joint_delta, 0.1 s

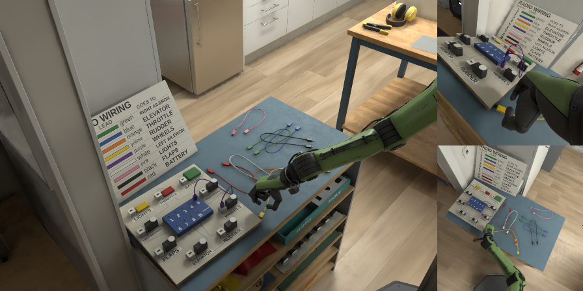R joints 4 28 84 -59 65, 505 -418 914, 18 9 -98, 56 -83 2, 8, tips 17 30 106, 18 62 107, 6 43 74, -10 41 66. Torso joints 886. Base. Camera 975 317 1941, -30 -69 -66, -90 44 -4

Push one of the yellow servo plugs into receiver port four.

R507492476518494501t500500501i500501501m500500500r500499500
